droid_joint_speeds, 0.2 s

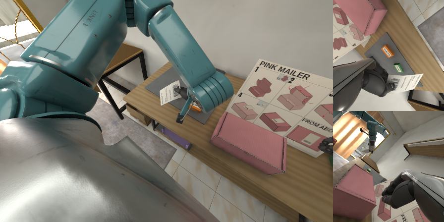R joints 60 48 -38 62 126 -76 -80, 575 -282 167, 14 52 -84, 22 81 54, 0, tips 14 38 123, 21 48 125, 4 49 125. L joints 123 23 -119 129 68 -103 36, 431 225 220, 15 92 -36, -70 36 62, 0, tips 16 -40 123, 21 -48 124, 4 -52 125. Torso joints 254. Base. Head 40 54. Camera 146 47 538, 45 38 -81, 64 -77 0

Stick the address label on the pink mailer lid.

[0.01, -0.01, 0.00, -0.01, 0.00, 0.00, 0.00, 1.00, 0.000, 0.000, 0.000, 0.000, 0.000, 0.000, 0.000, 0.000, 0.000, -0.07, -0.60, 0.12, -0.31, -0.05, 0.13, -0.41, 1.00, 0.000, 0.020, 0.010, 0.000, -0.010, 0.005, -0.001, -0.010, 0.000, -0.001, 0.000, 0.000, 0.00, 0.00, 0.00]
